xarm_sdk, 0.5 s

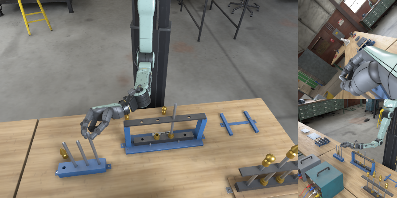R 740 -120 248, 98 -17 -10, -17 -98 -3, 7, tips 19 42 149, 31 68 151, 8 69 149, -13 48 74. Camera 1143 149 881, -69 -9 -72, -13 99 1
arm.set_servo_cartesian([739.5, -120.2, 247.6, -160.3, -84.2, -29.5])
arm.set_gripper_position(52)
arm.move_thumb(19.4, 42.4, 148.9)
arm.move_index(30.7, 68.1, 150.7)
arm.move_middle(8.4, 69.2, 149.3)
arm.move_ring(-13.2, 48.3, 74.5)

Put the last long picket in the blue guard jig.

arm.set_servo_cartesian([739.6, -120.2, 258.8, -160.8, -84.2, -29.0])
arm.set_gripper_position(0)
arm.move_thumb(20.3, 53.8, 145.9)
arm.move_index(30.1, 61.9, 148.9)
arm.move_middle(8.1, 65.3, 147.4)
arm.move_ring(-13.2, 49.3, 69.8)
